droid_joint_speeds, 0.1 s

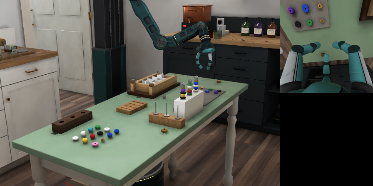R joints -31 23 94 -37 -98 -121, 493 192 130, 1 1 -100, -78 62 -1, 40, tips 0 -28 152, 24 14 152, -24 14 152. Torso joints 762. Base. Camera 1338 -1817 644, -53 79 -30, 84 55 -2

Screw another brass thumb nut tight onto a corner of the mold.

[-0.21, 0.26, -0.85, 0.38, 0.97, -0.52, 0.73, 0.000, 0.000, 0.000, 0.000, 0.000, 0.000, 0.000, 0.000, 0.000, 0.000, 0.000, 0.000, 0.00]
